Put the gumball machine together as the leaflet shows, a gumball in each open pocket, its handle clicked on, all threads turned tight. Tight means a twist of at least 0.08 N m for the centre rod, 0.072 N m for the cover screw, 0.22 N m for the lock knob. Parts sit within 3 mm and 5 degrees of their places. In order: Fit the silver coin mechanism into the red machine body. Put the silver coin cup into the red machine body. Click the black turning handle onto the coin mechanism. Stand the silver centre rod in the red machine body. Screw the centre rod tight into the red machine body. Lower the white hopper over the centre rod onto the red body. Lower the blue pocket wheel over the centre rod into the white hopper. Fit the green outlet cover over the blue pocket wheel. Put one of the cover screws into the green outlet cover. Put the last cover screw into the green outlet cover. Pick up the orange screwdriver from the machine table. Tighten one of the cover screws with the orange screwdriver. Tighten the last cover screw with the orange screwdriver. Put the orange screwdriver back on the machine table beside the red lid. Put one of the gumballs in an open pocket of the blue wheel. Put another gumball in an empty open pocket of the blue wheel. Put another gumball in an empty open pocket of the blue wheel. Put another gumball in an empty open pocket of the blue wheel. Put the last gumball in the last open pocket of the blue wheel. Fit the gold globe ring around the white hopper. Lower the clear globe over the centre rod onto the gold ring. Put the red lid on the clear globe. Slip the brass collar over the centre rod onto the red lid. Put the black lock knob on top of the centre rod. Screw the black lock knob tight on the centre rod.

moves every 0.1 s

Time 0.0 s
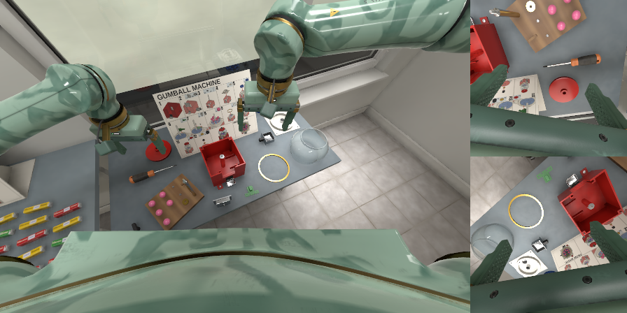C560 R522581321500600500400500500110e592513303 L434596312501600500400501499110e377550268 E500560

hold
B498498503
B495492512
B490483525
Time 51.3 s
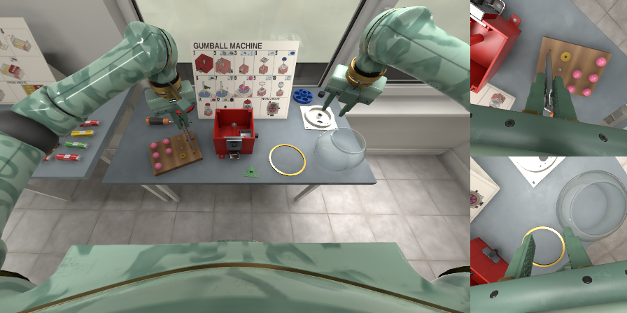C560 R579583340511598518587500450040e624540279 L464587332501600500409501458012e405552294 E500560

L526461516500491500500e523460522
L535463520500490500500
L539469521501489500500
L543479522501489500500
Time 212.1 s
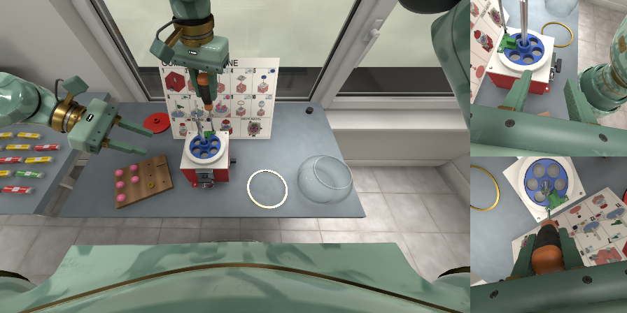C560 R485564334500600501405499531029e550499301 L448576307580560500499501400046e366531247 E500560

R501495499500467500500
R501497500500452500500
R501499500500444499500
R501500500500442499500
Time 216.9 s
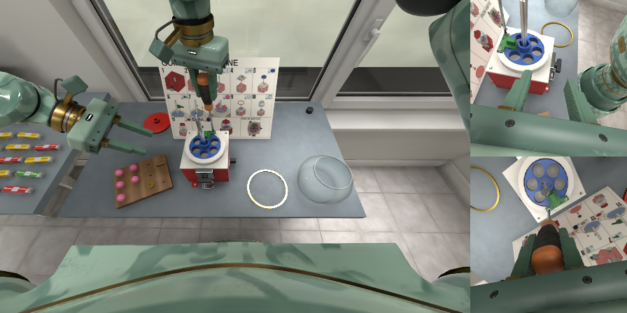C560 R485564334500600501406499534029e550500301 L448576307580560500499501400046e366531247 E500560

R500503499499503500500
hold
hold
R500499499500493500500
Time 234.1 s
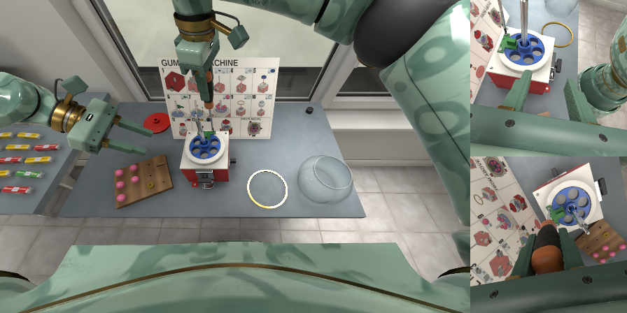C560 R486563334499600500487500401029e553516306 L448576307580560500499501400046e366531246 E500560

R499500500501443499500
R500500500501442499500
R500499500501442500500
R499499500501443500500
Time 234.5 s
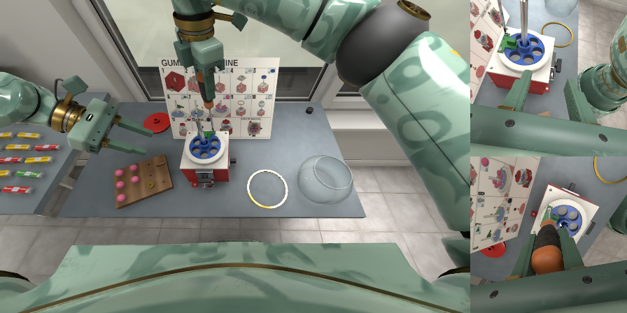C560 R486563334500600500557500417029e551523307 L448576307580560500499501400046e366531246 E500560

R499500500501442500500
R499500499501443500500e492520500
R499500499501443500500e493515500
R499499499501442499500e496507499
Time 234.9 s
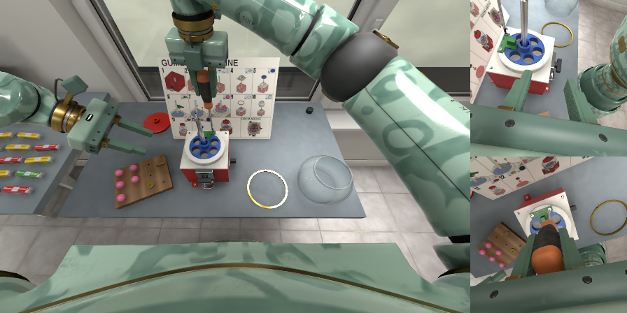C560 R485563334500600500600500496029e549530307 L448576307580560500499501400046e366531246 E500560

R500499499501442499500e498501500
R500499498501442500500e501500500
R500500499501443500500e500500500
R500499499500443500500e499500500
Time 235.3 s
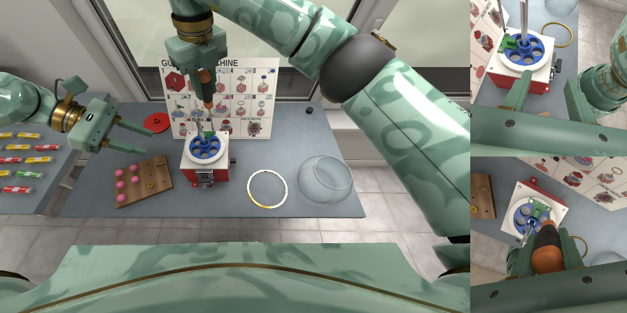C560 R485563334500600501570500571029e548531307 L448576307580560500499501400046e366531247 E500560

R500500498500446500500e499500501
R500499499500464500500
hold
hold
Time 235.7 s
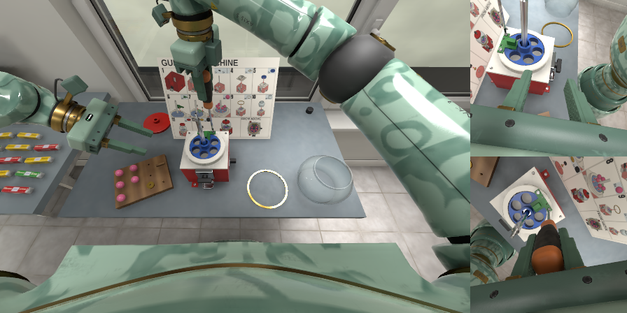C560 R485563334500600500535500594029e548531307 L448576307580560500499501400046e366531246 E500560

hold
R500503500500507500500
R500506500500516500500
R500505500500533500500
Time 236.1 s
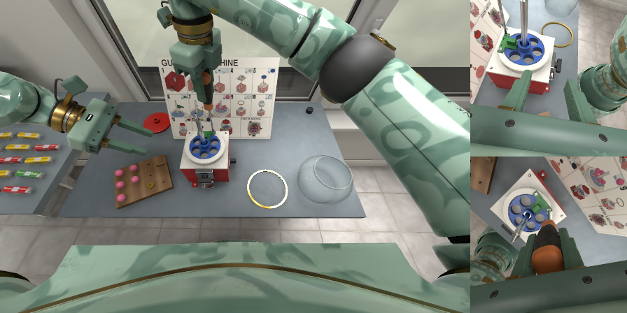C560 R485564334500600500549500587029e548531307 L448576307580560500499501400046e366531246 E500560

R501502500500548500500
R501502500500557500500
R501502500499558500500
R501501500499558500500
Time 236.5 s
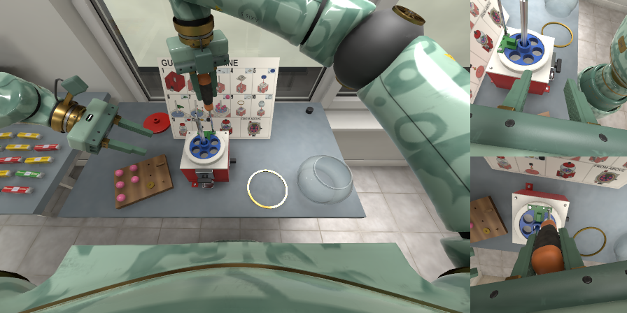C560 R485565334499600501593500536029e551524307 L448576307580560500499501400046e366531246 E500560

R501501500499558500500
R500501500499557500500
R500501499499558500500
R501502499499559500500
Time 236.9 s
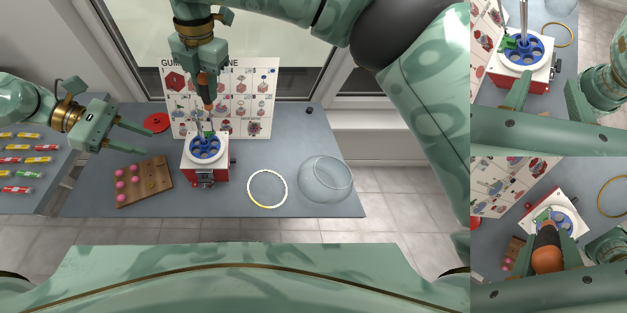C560 R485565334500600501584500445029e552516306 L448576307580560500499501400046e366531247 E500560

R501502499499558501500
R501502499499558501500
R500502499499558500500
R500502498499558500500
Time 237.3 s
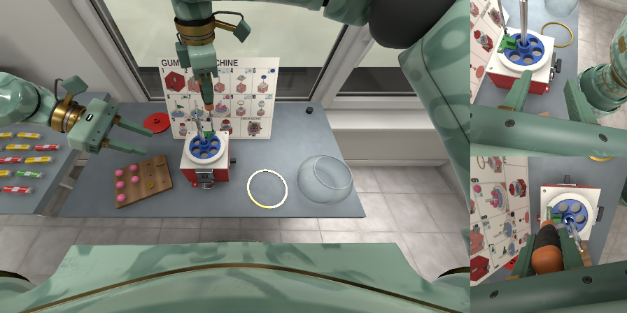C560 R486565334500600500516500401029e552509305 L448576307580560500499501400046e366531247 E500560

R500502498499557500500
R500502498499558500500
R500502498499558500500
R500502498499557500500e497489495
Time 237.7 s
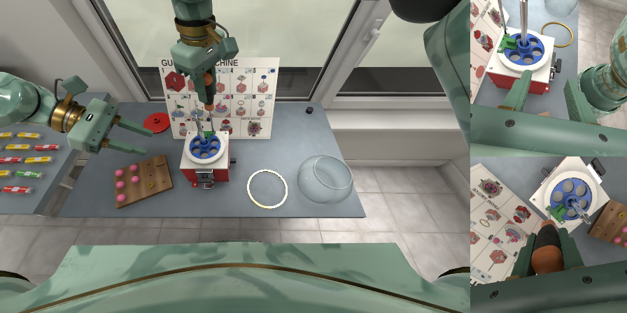C560 R486564334499600500437500422029e551502302 L448576307580560500499501400046e366531247 E500560

R499502498499558500500e497496498
R499502499499557500500e499501500
R499502499499558500500e499501500
R500502499500558500500e500502501
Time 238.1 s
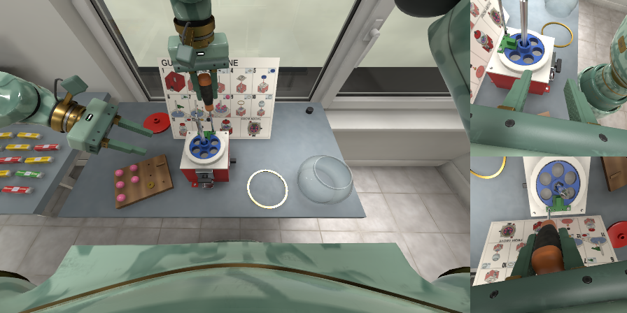C560 R485564334500600500400500495029e550500301 L448576307580560500499501400046e366531246 E500560

R499502498500554500500
R500502499500534500500
R500502499500514500500
hold
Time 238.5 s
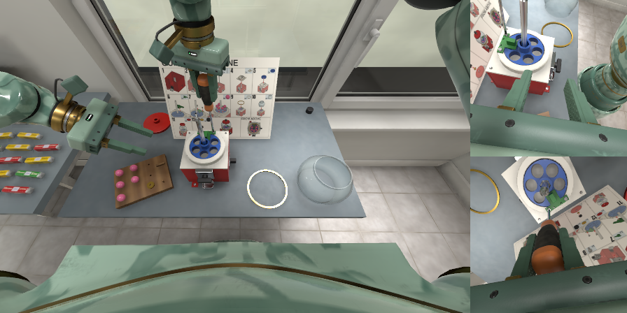C560 R485564333499600501407499536029e550499300 L448576307580560500499501400046e366531247 E500560

hold
R500498500500492500500
R500495500500482500500
R501495500500465500500
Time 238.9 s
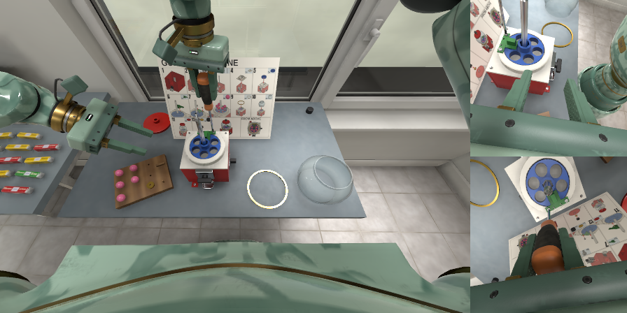C560 R485563333499600501402499519029e550499300 L448576307580560500499501400046e366531246 E500560

R501497499500451499500
R501499499501444499500
R500499500501442500500
R501499500500442500500
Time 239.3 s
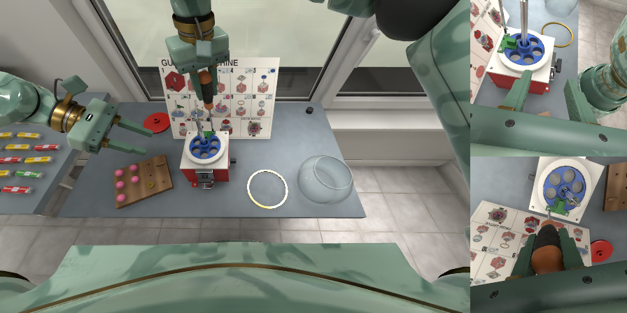C560 R485563333499600501418500443029e552506304 L448576307580560500499501400046e366531246 E500560

R501499501500442499500
R500500501501442500500
R500500500501443500500
R500500500501442500500
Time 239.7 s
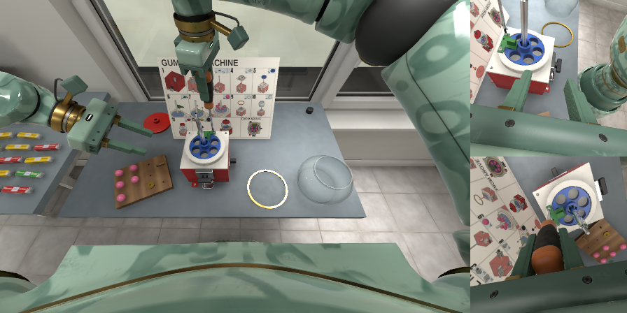C560 R486563334499600500487500401029e553515306 L448576307580560500499501400046e366531246 E500560

R500499500501442499500
R499500500501442499500
R499500500501442499500
R500500500501442500500
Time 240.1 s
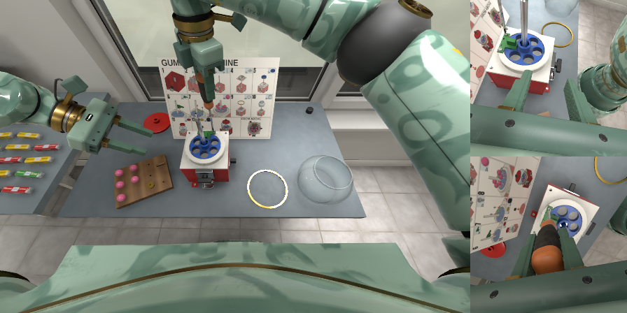C560 R485563334500600501565501424029e551523307 L448576307580560500499501400046e366531246 E500560

R499499500500442500500
R499499500501442500500e492519500
R499499500501443499500
R500500499501442500500e495510500
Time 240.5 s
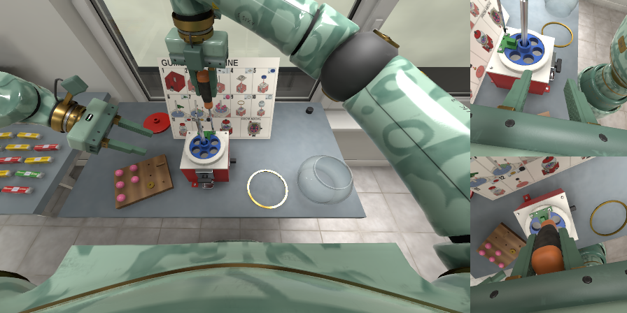C560 R485563334500600500600500497029e549530307 L448576307580560500499501400046e366531246 E500560

R499500498501442500500e498503500
R500499498501442500500e499499501
R500499498501443499500e499500500
R500499499500443500500e499500500
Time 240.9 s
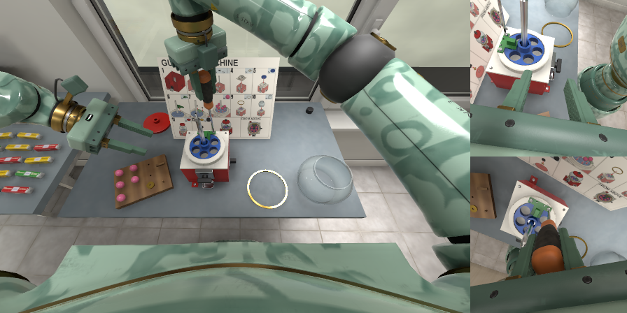C560 R485563334500600501570499571029e548531307 L448576307580560500499501400046e366531246 E500560

R500499499500446500500e500498500
R500500499500465500500
R500500499501486500500
hold
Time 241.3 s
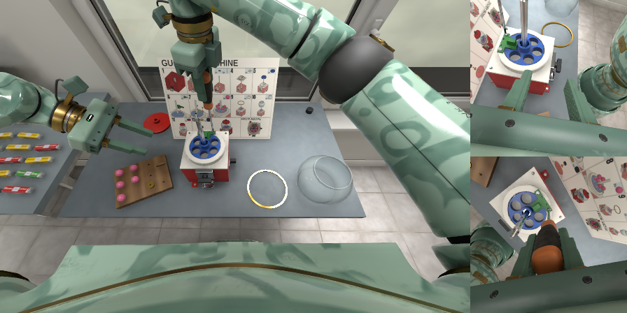C560 R485564334500600500535500594029e548531307 L448576307580560500499501400046e366531247 E500560

R500499500500500500500
hold
hold
R501502499500507500500
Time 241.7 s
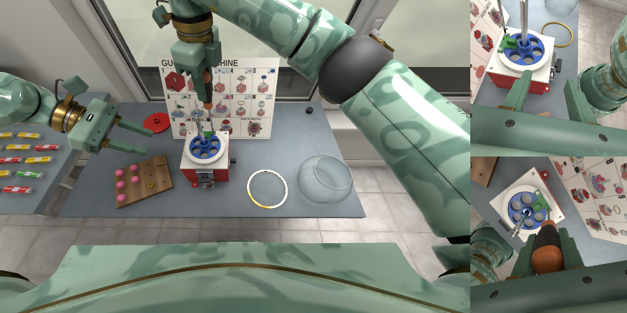C560 R485564334500600500536500593029e548531307 L448576307580560500499501400046e366531247 E500560

R501506499500516500500
R500505500500533500500
R500502501500548500500
R500501501500556500500
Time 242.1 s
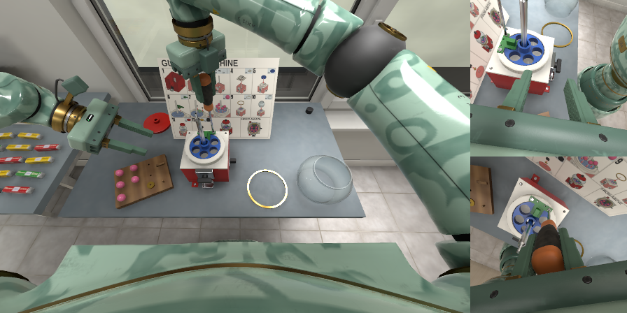C560 R485565334500600500571500570029e549528307 L448576307580560500499501400046e366531247 E500560

R501501501499558500500
R501501500499558500500
R501501500500558500500
R501501499500558500500
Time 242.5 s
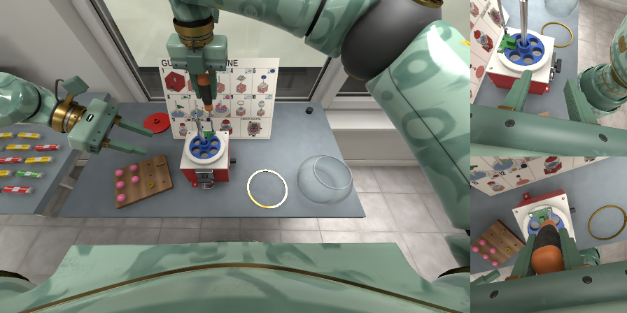C560 R485565335500600501599500483029e551520307 L448576307580560500499501400046e366531247 E500560

R501501499499556500500
R501501500499548500500
R500502500499539500500
R500502499500535500500
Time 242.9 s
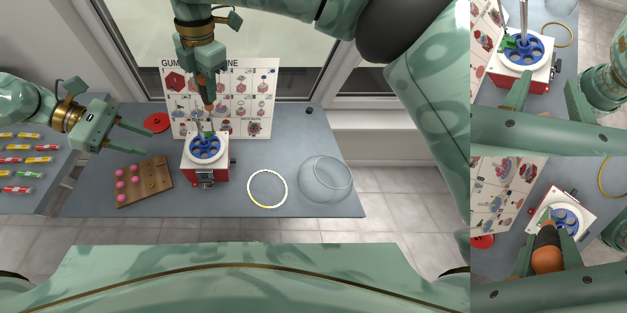C560 R485565335500600500568500427029e552514306 L448576307580560500499501400046e366531247 E500560

R500502499500533500500
R501502499500533500500
R501502499499533500500
R500502499499534500500
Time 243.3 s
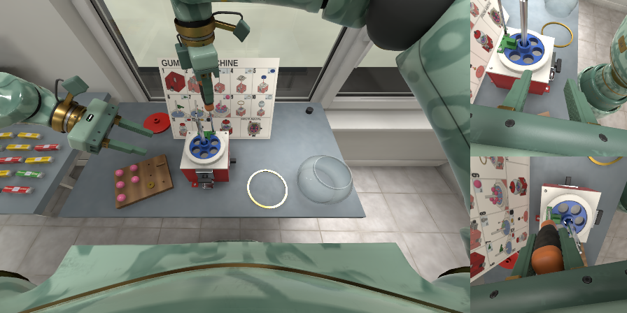C560 R486565334500600501531501405029e552509305 L448576307580560500499501400046e366531247 E500560

R500502499500533500500
R500502499500533500500e499488496
R500502499500533500500
R500502499500533500500
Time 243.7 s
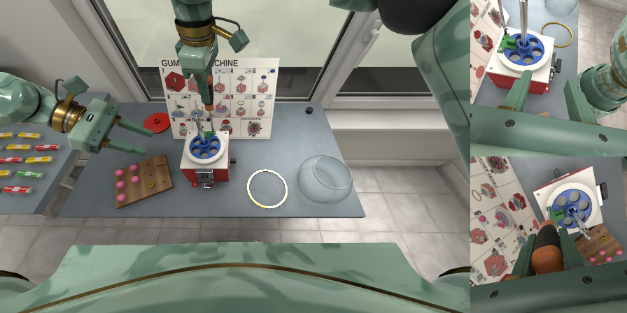C560 R486565334500600500477500403029e551505303 L448576307580560500499501400046e366531247 E500560

R500502499500533500500
R500502499500533500500
R500502499500533500500e497495498
R500502499500533500500
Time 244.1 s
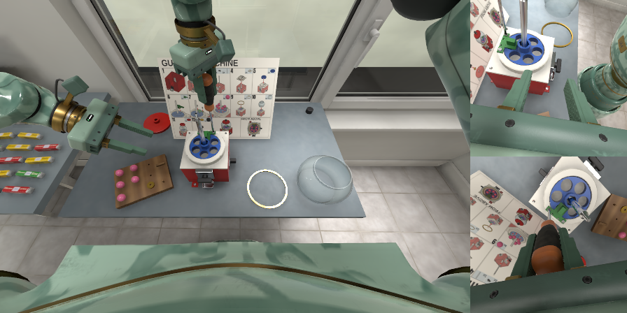C560 R486565334500600500434500425029e550501302 L448576307580560500499501400046e366531247 E500560

R500502499500533500500e501502501
R500502499500533500500
R500502499500533500500e500500500
R499502499500533500500
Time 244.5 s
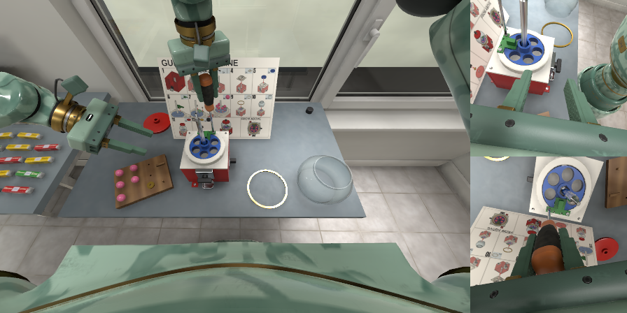C560 R486565334499600500409500458029e550500301 L448576307580560500499501400046e366531247 E500560

R499502499500532500500e499502501
R500502499500524500500
R500500500500496500500e501499499
hold
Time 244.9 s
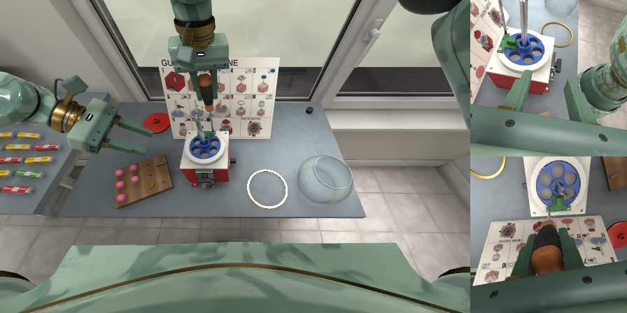C560 R485565334499600500402500479029e550500301 L448576307580560500499501400046e366531246 E500560

hold
hold
hold
R500500500500505500500e501504502
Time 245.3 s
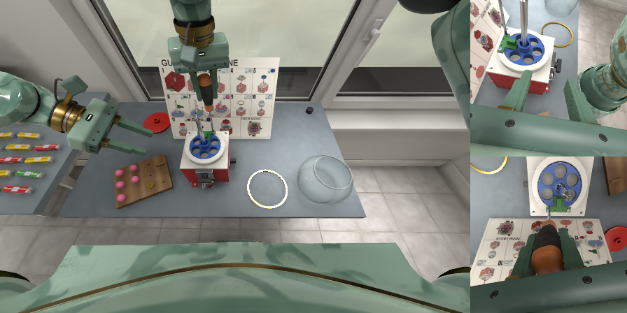C560 R485565334500600500402500478029e550499301 L448576307580560500499501400046e366531246 E500560

R500501500500510500500e501506503
R500501500500513500500
R500501499500513500500
R500501499500508500500
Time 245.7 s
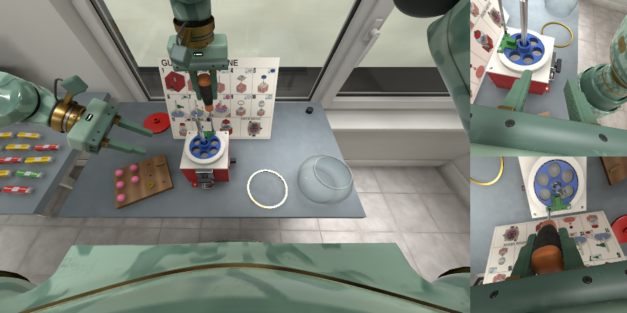C560 R485565334500600500400500495029e550500301 L448576307580560500499501400046e366531246 E500560

R500501499500504500500
hold
hold
R500497500500493500500
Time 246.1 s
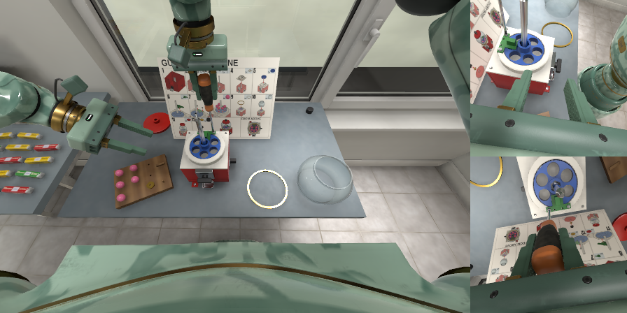C560 R485565334500600500400500495029e550500301 L448576307580560500499501400046e366531246 E500560

R500492500501486500500
R497484499503481500500
R493480497506479501500
R488484496509472501500
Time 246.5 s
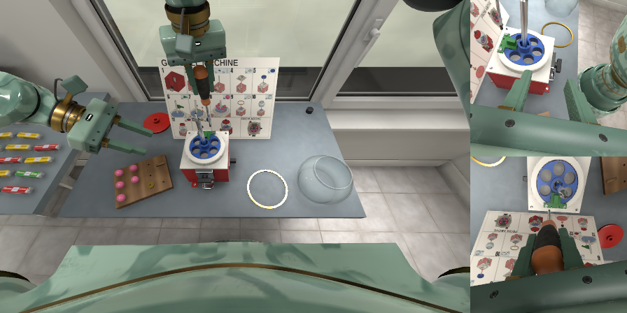C560 R483558333498600506405500467029e550499301 L448576307580560500499501400046e366531246 E500560

R485492495511465501500
R483499494513462501500
R482501492513462501500
R482503490513461501500
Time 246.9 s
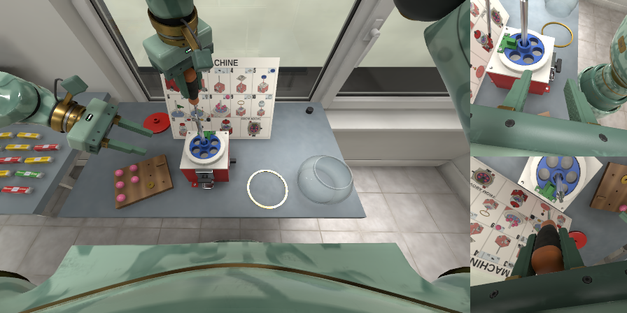C560 R477558331492598519430508429029e552501302 L448576307580560500499501400046e366531246 E500560

R483504489513461501500
R484506489513461501500
R486508488513462501500
R487510487512462501500
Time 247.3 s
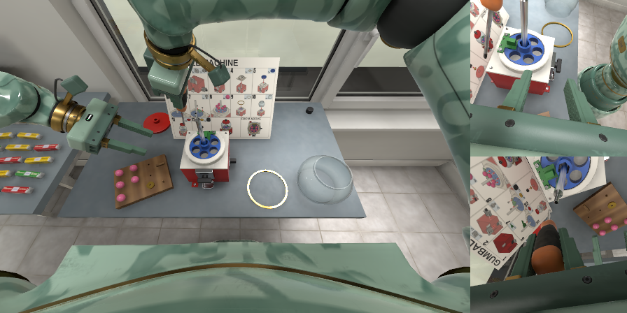C560 R470561326475592529485526405029e555509305 L448576307580560500499501400046e366531246 E500560

R489511485512462501500
R491512484513461501500e514526506
R493513484513461502500
R494515483513461501500
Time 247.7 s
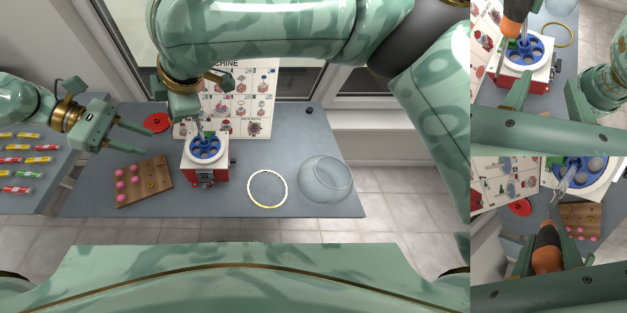C560 R466567320458587526536543417029e561520308 L448576307580560500499501400046e366531246 E500560

R495516483513462501500
R495517482513462501500
R496517482512461501500
R497517482512462501500
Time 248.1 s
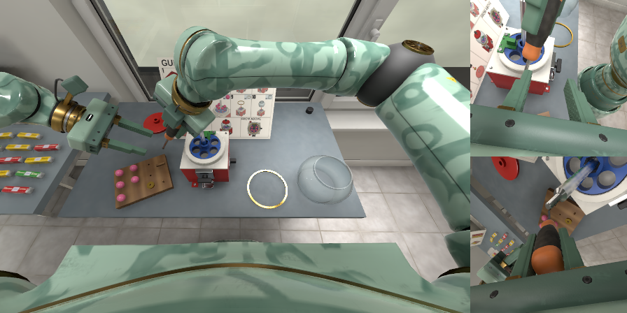C560 R464574312445583514572555457029e566534308 L448576307580560500499501400046e366531246 E500560

R497517482513463501500
R498513485511469501500
R499510489508476501500
R500506494505486501500
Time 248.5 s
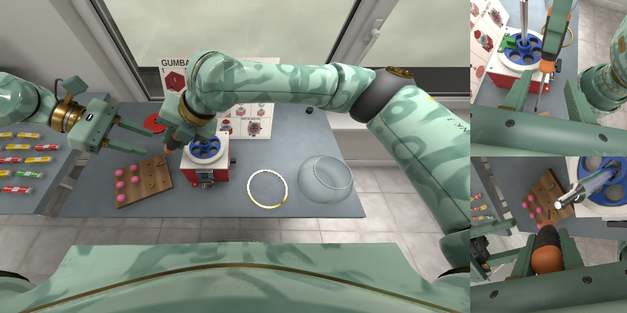C560 R463580307441581501581559497029e567543307 L448576307580560500499501400046e366531246 E500560

R500502497
R500499499500499500500
R500499499
hold
hold
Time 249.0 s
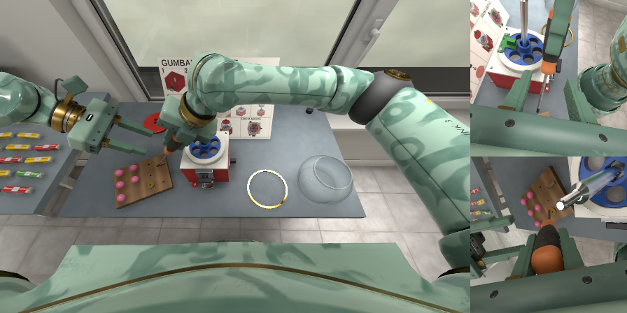C560 R463580307441581501581559499029e568544307 L448576307580560500499501400046e366531246 E500560

L506504500
L511509500
L514512499
L515512499500499500500
